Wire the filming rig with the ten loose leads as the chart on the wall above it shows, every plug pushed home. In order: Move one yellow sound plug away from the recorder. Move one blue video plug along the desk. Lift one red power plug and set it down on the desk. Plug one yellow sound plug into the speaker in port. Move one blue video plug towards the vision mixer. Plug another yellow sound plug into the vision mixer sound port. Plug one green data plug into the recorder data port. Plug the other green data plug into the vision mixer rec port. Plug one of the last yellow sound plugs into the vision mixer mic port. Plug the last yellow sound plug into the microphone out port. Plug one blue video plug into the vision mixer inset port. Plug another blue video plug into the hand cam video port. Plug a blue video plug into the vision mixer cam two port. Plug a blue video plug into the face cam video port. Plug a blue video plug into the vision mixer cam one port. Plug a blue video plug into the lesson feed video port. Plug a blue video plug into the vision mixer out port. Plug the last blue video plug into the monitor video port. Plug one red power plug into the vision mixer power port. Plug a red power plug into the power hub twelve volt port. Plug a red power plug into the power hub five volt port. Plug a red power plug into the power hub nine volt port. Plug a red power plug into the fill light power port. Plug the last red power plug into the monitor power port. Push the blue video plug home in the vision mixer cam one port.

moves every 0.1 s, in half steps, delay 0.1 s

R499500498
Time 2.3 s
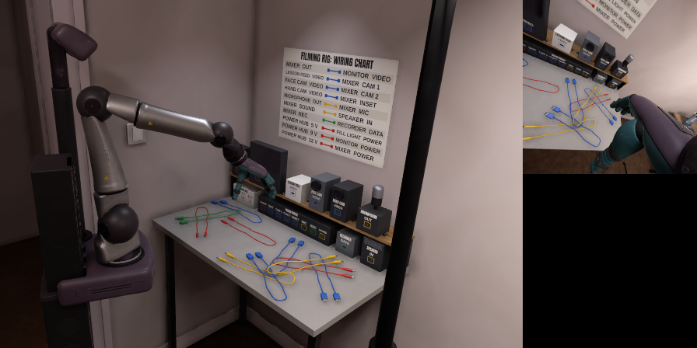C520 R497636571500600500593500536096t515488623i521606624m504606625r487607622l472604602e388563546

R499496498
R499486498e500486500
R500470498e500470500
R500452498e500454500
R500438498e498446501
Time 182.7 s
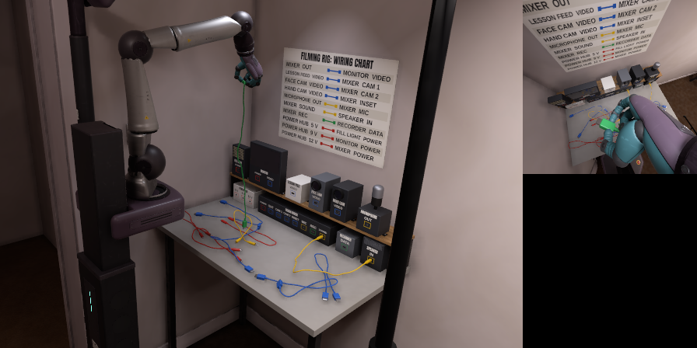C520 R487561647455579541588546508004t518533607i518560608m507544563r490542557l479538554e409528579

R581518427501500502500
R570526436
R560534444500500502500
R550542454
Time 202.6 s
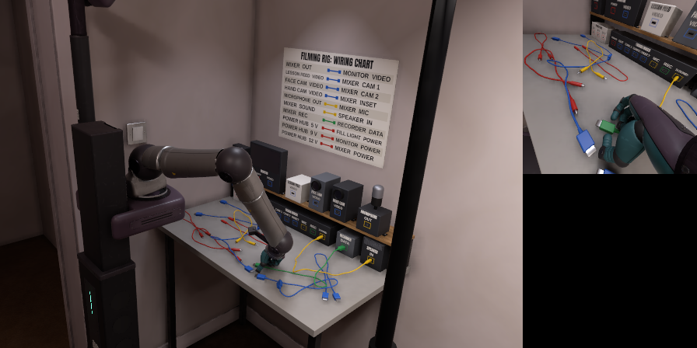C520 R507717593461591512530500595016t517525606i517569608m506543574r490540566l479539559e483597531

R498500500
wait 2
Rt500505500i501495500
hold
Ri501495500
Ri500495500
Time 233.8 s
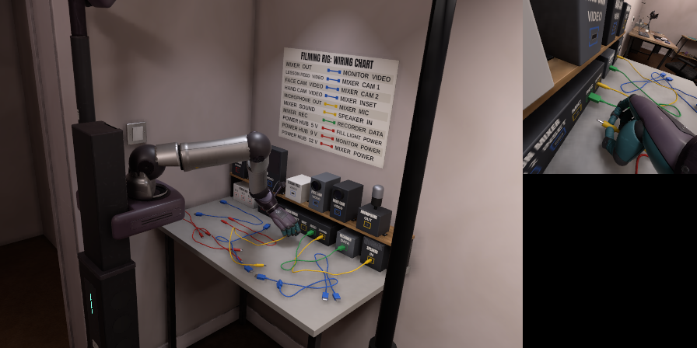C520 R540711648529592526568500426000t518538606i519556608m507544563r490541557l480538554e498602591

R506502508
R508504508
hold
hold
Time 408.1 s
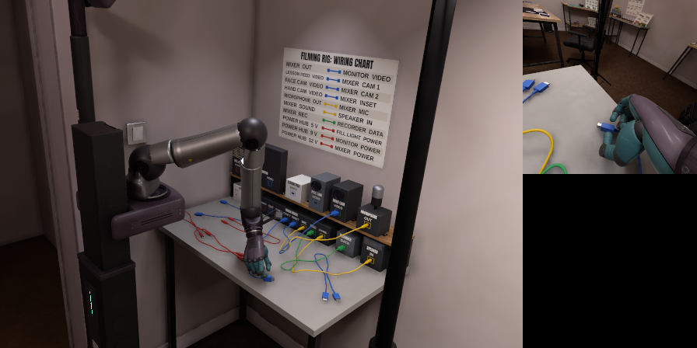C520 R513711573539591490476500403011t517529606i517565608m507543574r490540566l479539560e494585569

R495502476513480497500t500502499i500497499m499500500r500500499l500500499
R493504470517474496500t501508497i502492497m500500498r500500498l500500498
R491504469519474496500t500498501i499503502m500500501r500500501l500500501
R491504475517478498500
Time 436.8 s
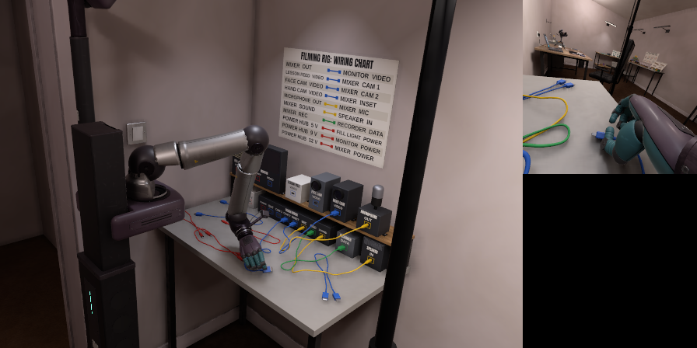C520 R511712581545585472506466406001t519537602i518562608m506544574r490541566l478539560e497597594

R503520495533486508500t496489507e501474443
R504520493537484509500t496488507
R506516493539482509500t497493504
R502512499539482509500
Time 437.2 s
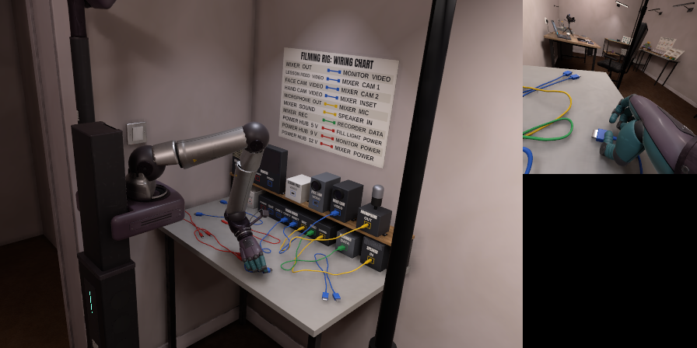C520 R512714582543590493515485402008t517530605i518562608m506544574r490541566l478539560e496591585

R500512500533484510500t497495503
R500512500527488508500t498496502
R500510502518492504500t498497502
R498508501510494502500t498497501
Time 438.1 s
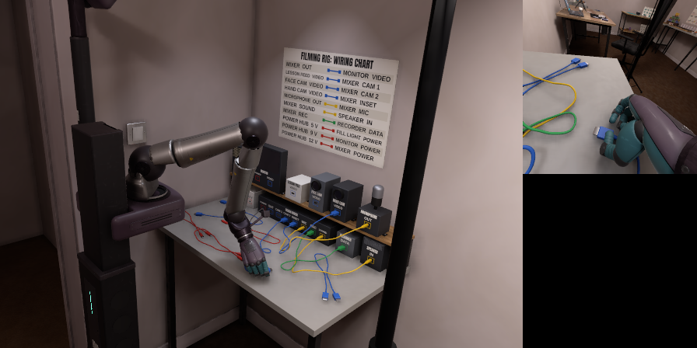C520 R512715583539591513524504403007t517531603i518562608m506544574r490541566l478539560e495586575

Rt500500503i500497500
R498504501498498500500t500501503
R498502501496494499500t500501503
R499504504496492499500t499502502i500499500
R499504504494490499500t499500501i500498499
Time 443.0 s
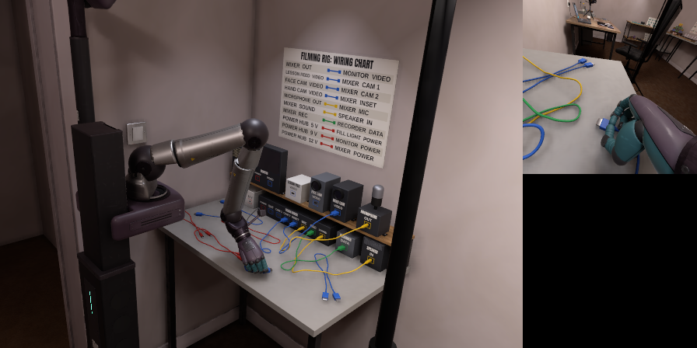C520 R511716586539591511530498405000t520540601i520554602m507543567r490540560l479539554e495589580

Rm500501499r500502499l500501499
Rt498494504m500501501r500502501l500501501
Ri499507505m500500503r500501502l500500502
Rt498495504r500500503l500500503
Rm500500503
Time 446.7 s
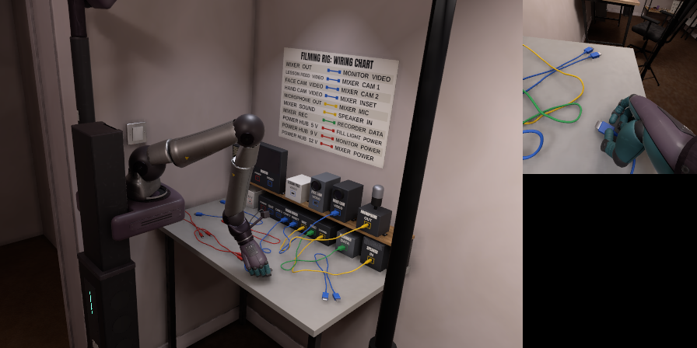C520 R512715585530589535539522410002t518535605i518560607m507543573r490541565l478540558e491582564

R500504500498502500500
Rt499496503
Rt499496503
Rt499496503
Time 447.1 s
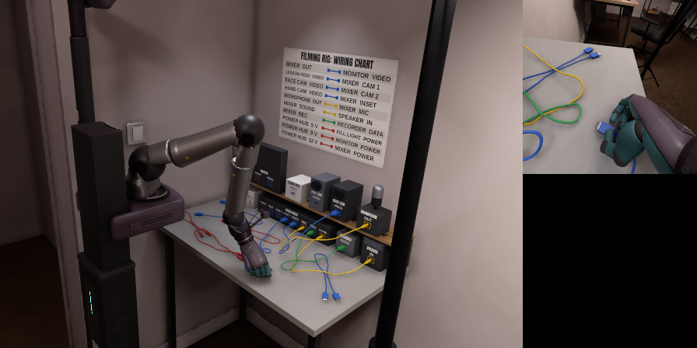C520 R512715585531589534538521410005t518533605i518563608m506543574r490540566l478539559e492582565

Rt499495504
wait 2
R497504503t498495504
R497504505
R496504507
R495504511
R493504511498500500500
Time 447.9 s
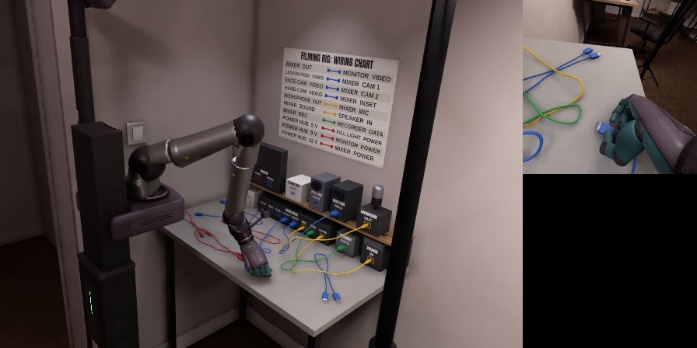C520 R512715585531589534538521410007t518531606i518563608m506543574r490541566l478539559e492582565

R493504513496500499500
R493504511494502499500
R493506511490504498500t497495504
R494510509481508493500
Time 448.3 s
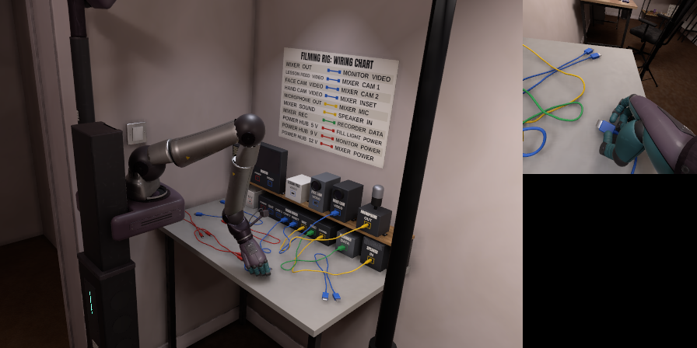C520 R511715586532589532538519409009t518529607i518563608m506543574r490541566l478539559e492582567

R496510507473512492500t499500500
R495506505471512491500t501503497
R495506503475512492500t502504497
R496504501483508494500
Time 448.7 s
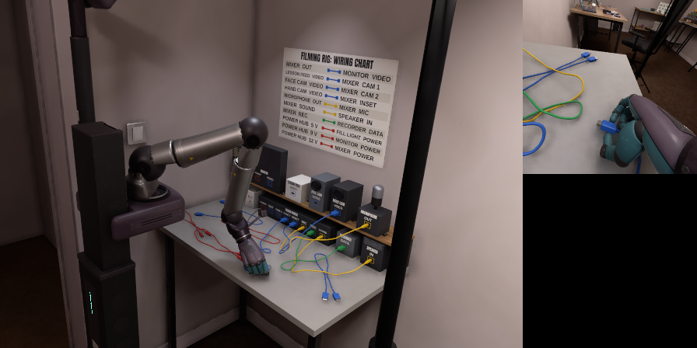C520 R511717587536591519533506406010t516528608i518563608m506543574r490541566l478539559e495586576

Rt501502499
Rm501500500
Ri500500499
hold
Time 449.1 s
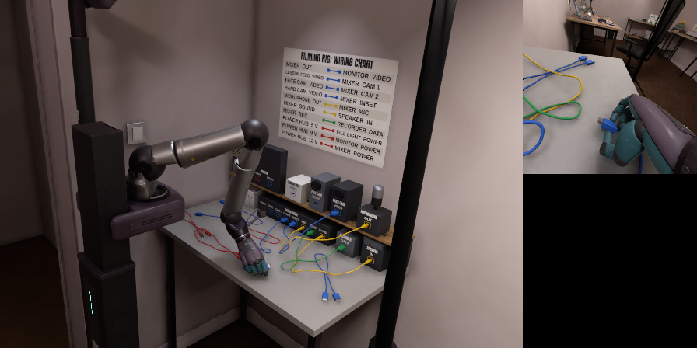C520 R511717587539591513530500405008t518530607i518563608m506543574r490541566l478539559e496589581

Rt500501500m500501500
hold
hold
hold
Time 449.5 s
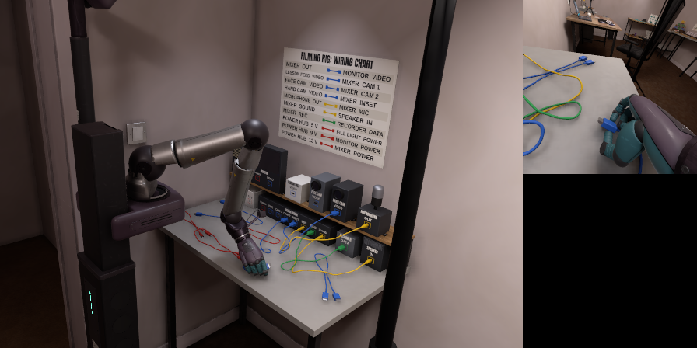C520 R511717587539591513530500405008t518531606i518564607m507544574r490541566l478539559e496589581

R500492500t499496500i499504501m499500501
R500484500t499495500i499504500
R500468500
R499452498t500498500i500501500
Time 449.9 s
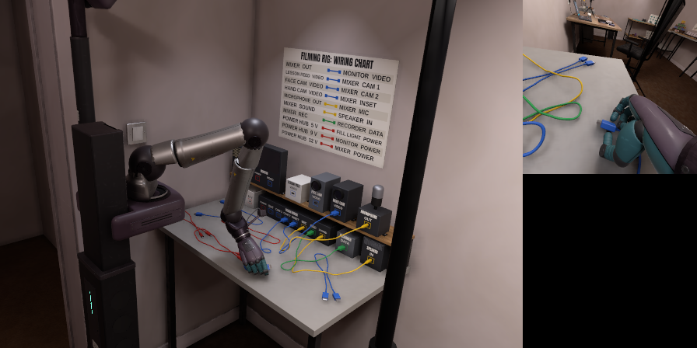C520 R511716587539591513530500405013t517527606i517567608m506544575r490541566l478539559e495588581

R499442498
R499438498
R498448500e476450488
R498460500
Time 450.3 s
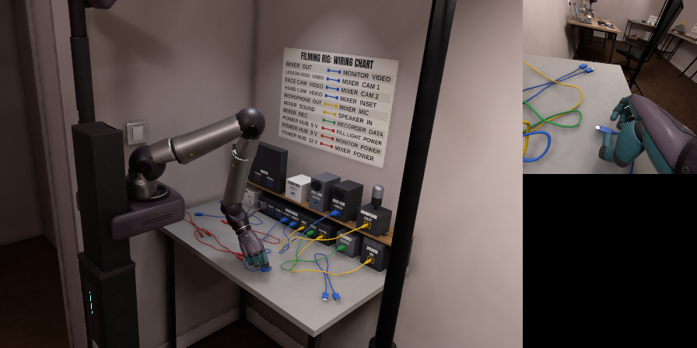C520 R511707587539591513530500405015t517526606i517568608m506544575r490541566l478539559e492580580

R498476500
hold
hold
hold
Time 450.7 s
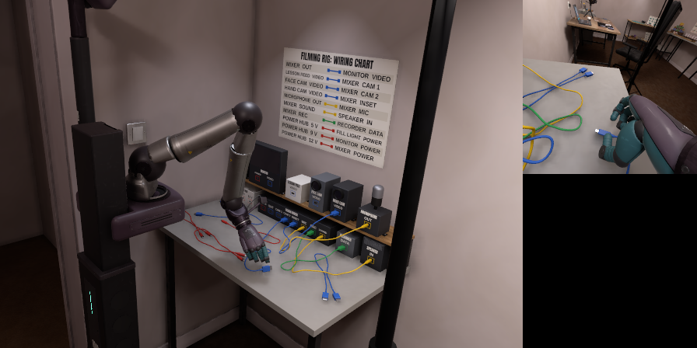C520 R511704587539591513530500405015t517526606i517568608m506544575r490541566l478539559e490575579

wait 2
R502498499500496500500
R506498499498490501500
R513498499495482503500e501500488
R519500498493472503500e501500480
R526500496491464504500e500500473
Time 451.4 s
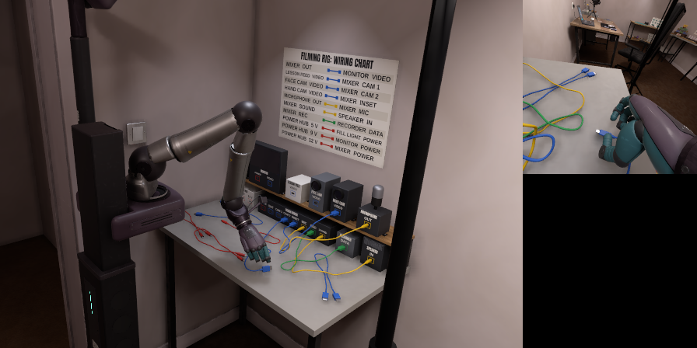C520 R512704587537592513534500406015t517526606i517568608m506544575r490541566l478539559e489575578

R530498495486454505500e498498467
R532496493482444506500e495496462
R535496492478436505500e494496455
R533496489474428506500e491494451
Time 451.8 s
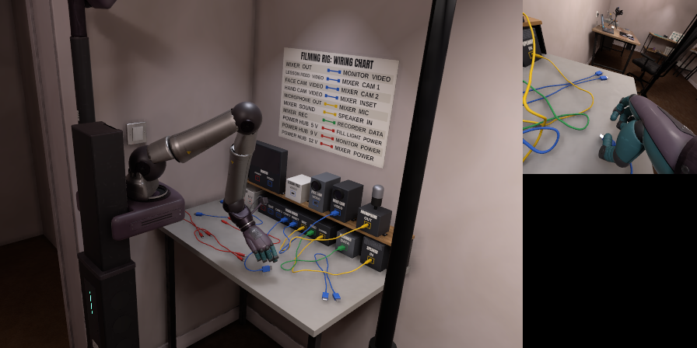C520 R516704586532594515554495416015t517526606i517568608m506544575r490541566l478539559e489575574

R532494485470420505500e488494446
R527494482464414504500e487492441
R522494476456408502500e486494439
R517494471451404501500e482494436
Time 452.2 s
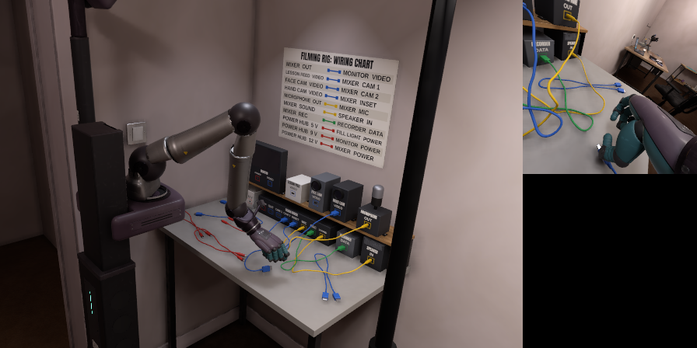C520 R521703584523597511583487446015t517526606i517568608m506544575r490541566l478539559e488574566

R510494467447400498500e479494433
R505494468446400494500e478496435
R500496475447398490500e478498437
R497496487450400486500e481504442
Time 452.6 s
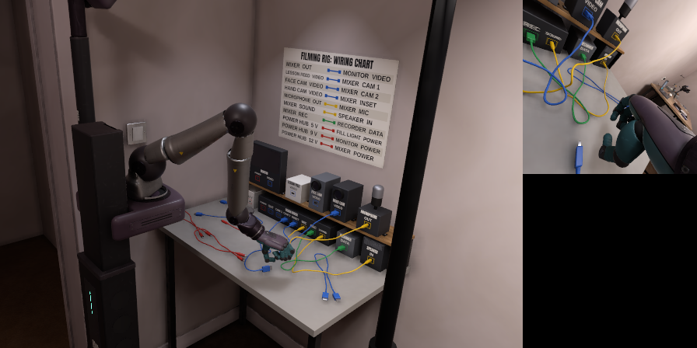C520 R524702579521598496598479500015t517526606i517568608m506544575r490541566l478539559e485573557

R494498501453402481500e485508449
R491498514458406478500e488512454
R487500522463408475500e489516458
R482500525467412474500e489516458
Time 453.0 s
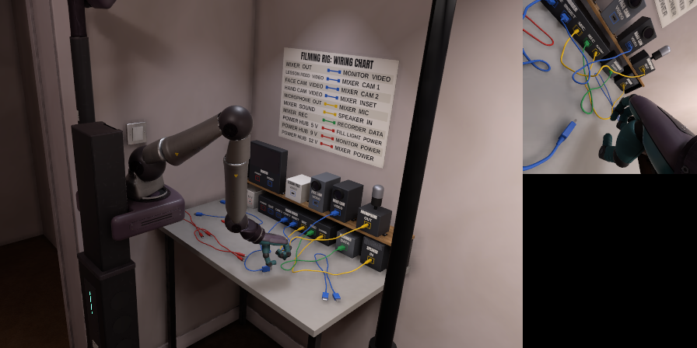C520 R524702578534593484581479555015t517526606i517568608m506544575r490541566l478539559e482573549

R476500525470414472500e491516461
R472502524471418473500e492516465
R468504521475424474500e491516467
R465504518477428474500e491514469
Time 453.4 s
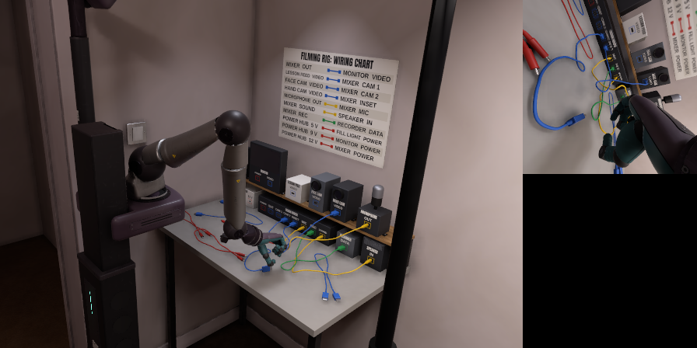C520 R522702582554584489544483588015t517526606i517568608m506544575r490541566l478539559e481576543

R463502516479434475500e490512471
R464502512481440475500e492512473
R465504510485448478500e493510478
R469504509488456481500e494510482
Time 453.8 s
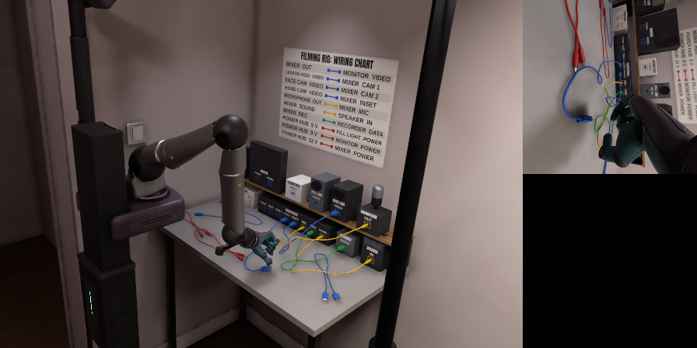C520 R517702585567575501508491599015t517526606i517568608m506544575r490541566l478539559e480578539

R472504506489464485500e493508484
R478502505493470488500e494504488
R483502502494478490500e496504491
R489500502
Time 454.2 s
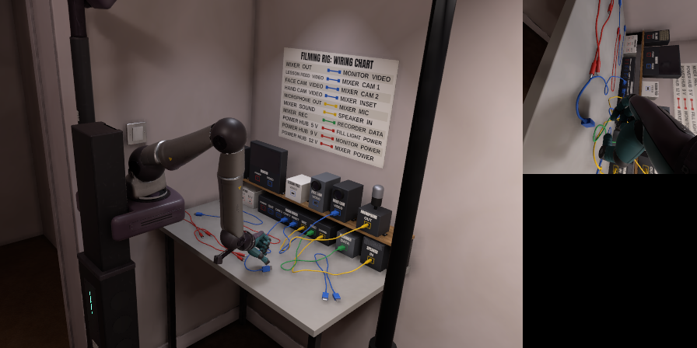C520 R513702586572568512485498599015t517526606i517568608m506544575r490541566l478539559e479579536

R494500501
hold
hold
hold
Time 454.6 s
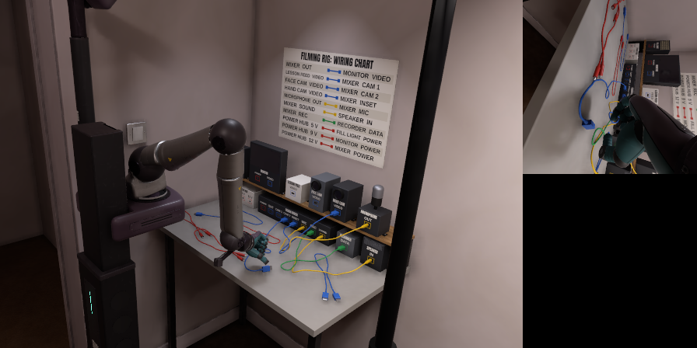C520 R512703587573567515480500598015t517526606i517568608m506544575r490541566l478539559e478579535

hold
R500506500500494500500
R502514500500490500500
R506528499500482500500
R508540500500476500500
R509546498500476500500
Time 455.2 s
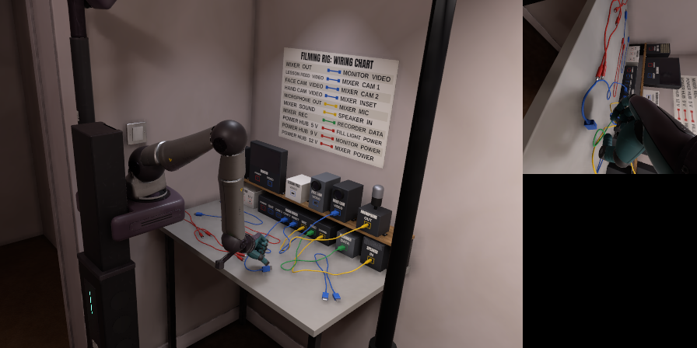C520 R512704587572567518476500597015t517526606i517568608m506544575r490541566l478539559e479581536

R507546497498480500500
R502540499
R500532500
R498524500500498500500
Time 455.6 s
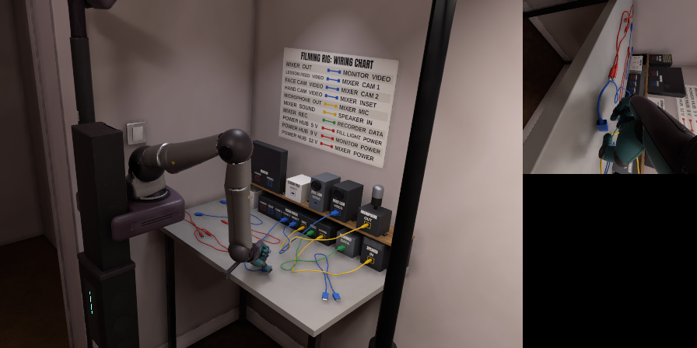C520 R514711587570567526465500594015t517526606i517568608m506544575r490541566l478539559e483587537

R498516500
R498510500
hold
hold
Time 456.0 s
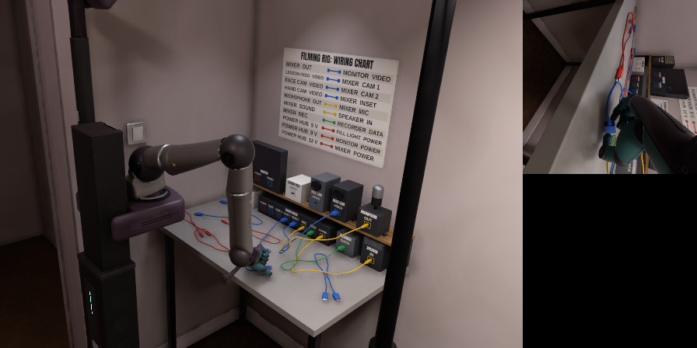C520 R514715587569567527464500593015t517526606i517568608m506544575r490541566l478539559e484591537

hold
hold
Rt500505500i500495500
hold
Ri501495500
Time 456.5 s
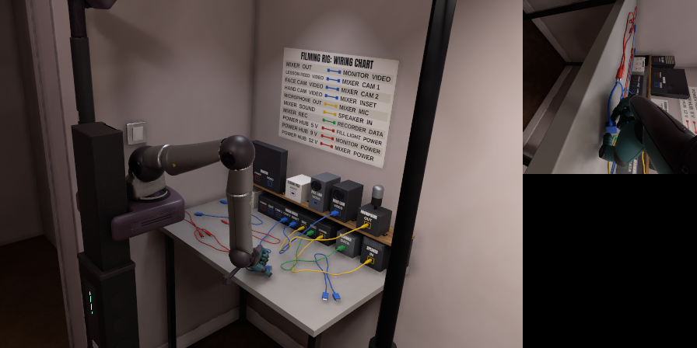C520 R514715587569567527464500593012t517528606i517566608m506544575r490541566l478539559e485591537

Ri501495500
Ri501495500
Rt500502500i500495500
Rt500503500i500494500
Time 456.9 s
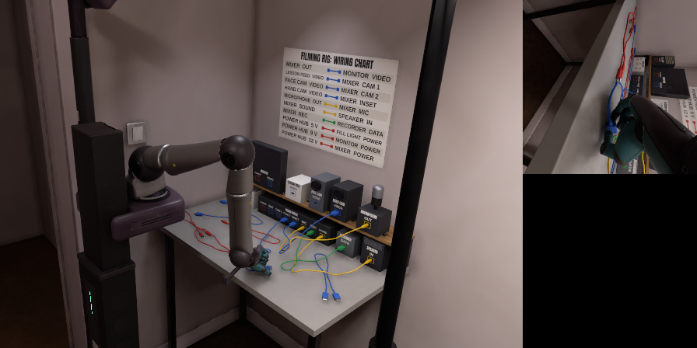C520 R514715587569567527464500593006t517531606i519560608m506544575r490541566l478539559e485591537

Rt500504500i500494500
Ri501494500
Rt501505497i501494496m500500499r500500499
Rt503516490i504485488m500500497r500500497l501501498
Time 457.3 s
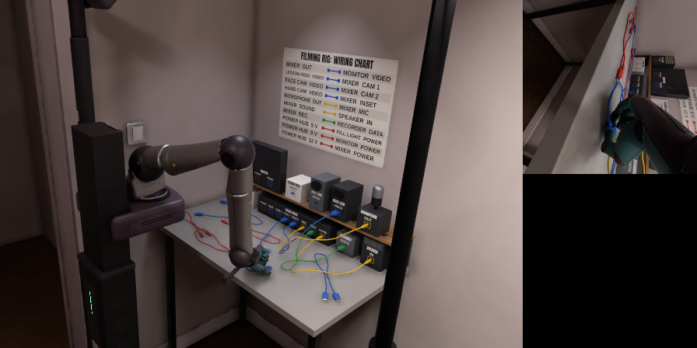C520 R514715587569567527464500593001t517533607i519556610m506544575r490541566l478539559e485591537

Rt504525482i506478480
Rt504528480i506476479m500500497r500500497l501501497
Rt504529479i507474478m500500497r500500497
Rt504529478m500500497l500500498
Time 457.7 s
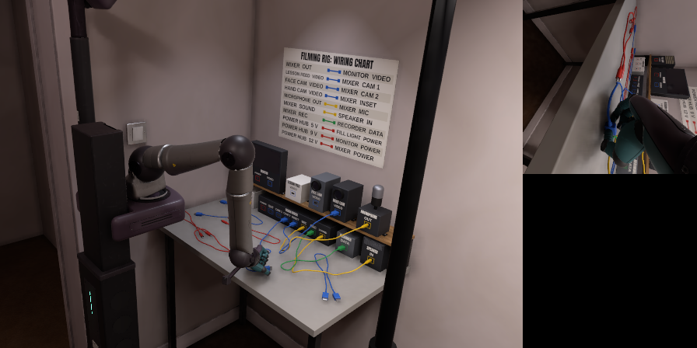C520 R514715587569567527464500593001t518534607i519555608m506544571r490541563l479540557e485591537

Ri507473477m500500497r500500497l500500498
Rm500500497l500500498
Rm500500497r500500497l500501498
hold
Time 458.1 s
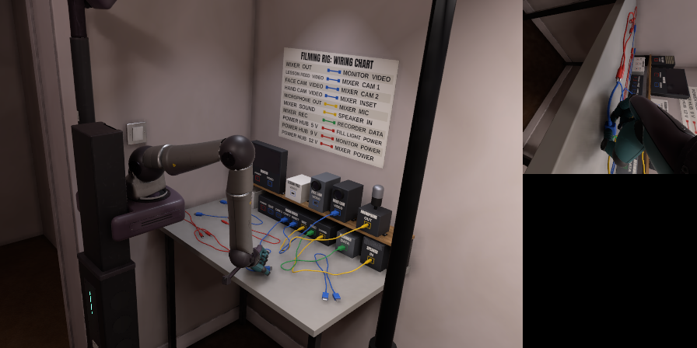C520 R514715587569567527464500593000t519535607i519556609m506544567r491540560l479540554e485591537

Ri507473476m500500497r499501497l500501498
hold
Rl502497502
hold
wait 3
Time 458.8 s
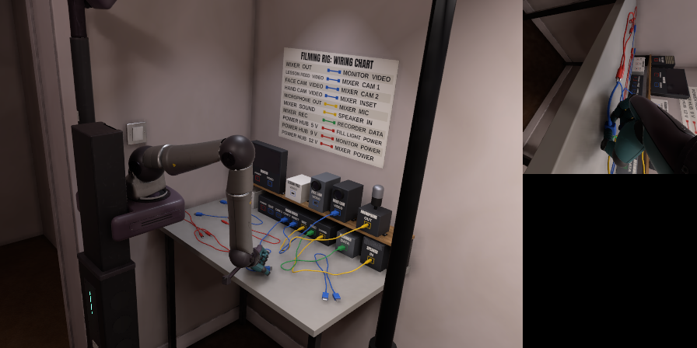C520 R514715587569567527464500593000t519535607i519556609m506544564r490541557l480538554e485591537

Rl501500500
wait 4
R498492501
R498484501
R499462504e487464501
R501438504
R502406509
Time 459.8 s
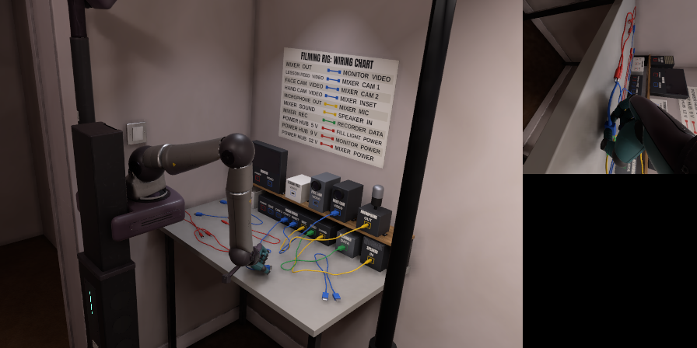C520 R514713587569567527464500593000t519535607i519556609m506544564r490541557l480538554e484589537

R502380511
R500360516
R500352516e429364549
R500358516e425374550
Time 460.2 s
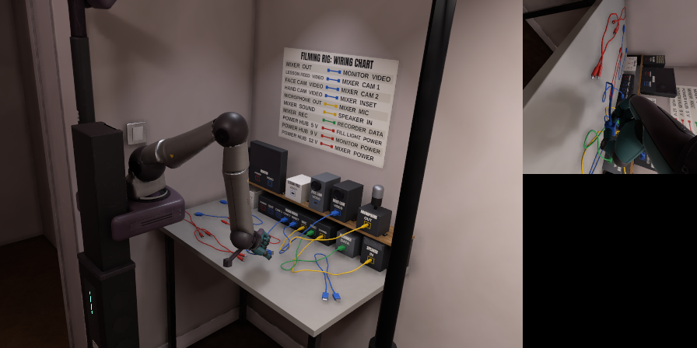C520 R514697588569567526464500593000t519535607i519556609m506544564r490541557l480538554e478573541

R501372515e425392548
R501400513
R500428510
R499458506
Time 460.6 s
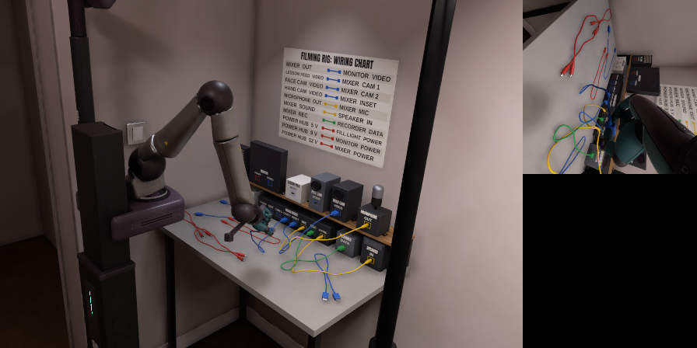C520 R515676591569567526464500593000t519535607i519556609m506544564r490541557l480538554e467555549

hold
hold
hold
hold
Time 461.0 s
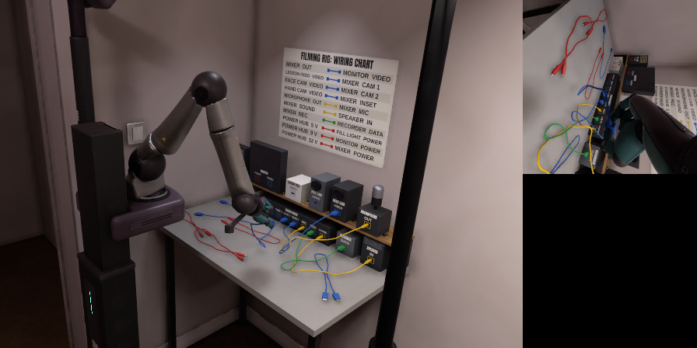C520 R515671591569567527464500593000t519535607i519556609m506544564r490541557l480538554e464551552

hold
hold
hold
hold
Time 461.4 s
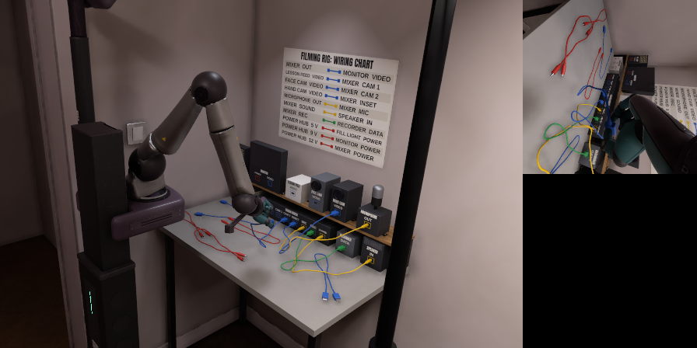C520 R515671591569567527464500593000t519535607i519556609m506544564r490541557l480538554e464551552

R506500510493498496500
R513500522484496490500
R522500536473494483500
R530502546466492478500
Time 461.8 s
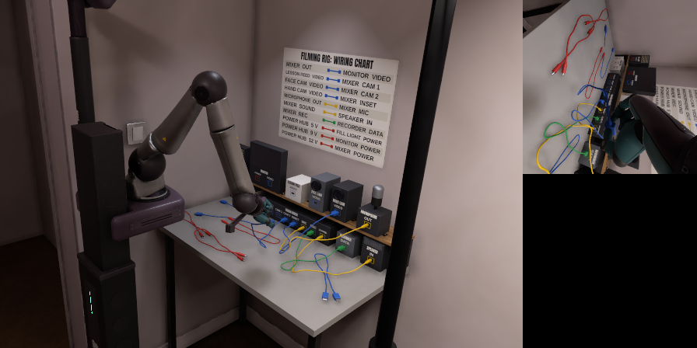C520 R516671592570567525463503593000t519535607i519556609m506544564r490541557l480538554e464550553

R533502553461492474500
R534504555459490474500
R534504555457490473500
R534504555457490473500
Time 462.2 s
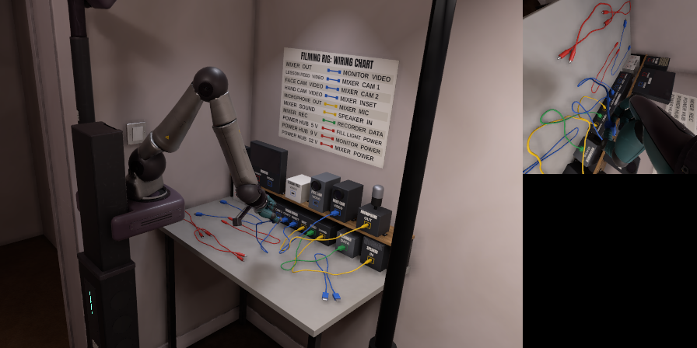C520 R521672599577561516461526589000t520535607i519556609m506544564r490541557l480538554e464548560

R534504555459492474500
R532504557459492474500
R532506555458492476500
R532506555456490475500
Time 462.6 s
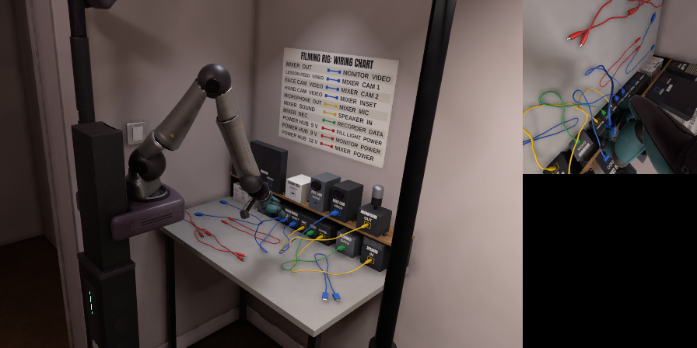C520 R528672608585552507463550578000t520535607i519556609m506544564r490541557l480538554e466547570

R535506553457490473500
R537504554457490473500
R537504554457492473500
R537504554457492472500
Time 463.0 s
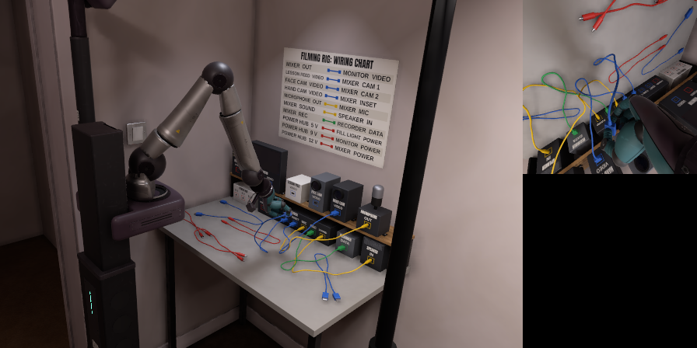C520 R533674616591542501467571562000t520535607i519556609m506544564r490541557l480538554e466548591

R537502552457492472500
R539502552457492472500
R539502552457492472500
R539504552457492472500
